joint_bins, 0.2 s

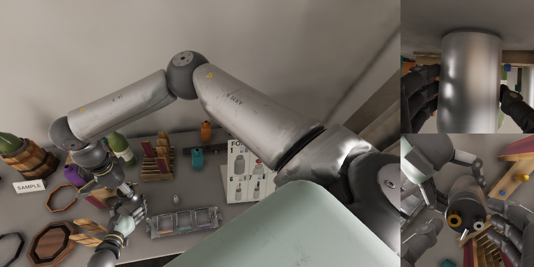R joints 92 -3 -107 84 -73 3 152, 473 80 187, 0 -1 -100, 90 43 0, 59, tips 0 -40 145, 23 33 146, 0 37 147, -23 33 146. L joints -2 42 -57 107 20 -13 -63, 466 79 66, 77 -50 -40, 54 84 0, 67, tips 0 45 145, 23 -39 146, 0 -40 146, -23 -37 146. Torso joints 841. Base. Head -30 50. Camera 121 -37 784, 55 -32 -77, -50 -87 0

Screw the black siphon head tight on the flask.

136 127 119 132 137 135 80 138 128 127 128 128 132 128 128 129 128 128 132 128 128 126 128 124 128 130 128 105 128 128 128 128 128 128 128 128 128 128 128 128 132 128 128 128 128 128
